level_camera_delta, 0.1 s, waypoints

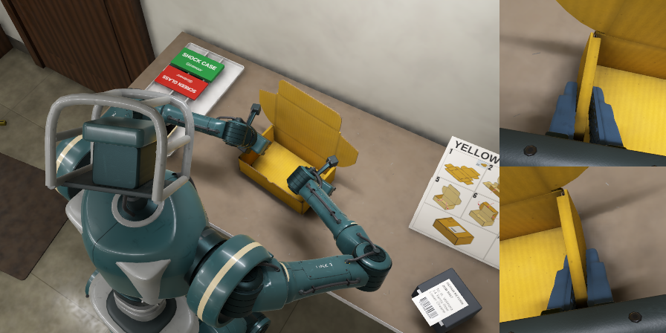R 163 1332 774, 35 84 41, 75 0 -66, 9. L -10 1321 929, 36 83 44, 75 2 -66, 14. Base. Camera 1366, -3 84 54, 100 4 0

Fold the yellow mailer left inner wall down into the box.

R500504500501501499491 L500502498499500502495 B501501500
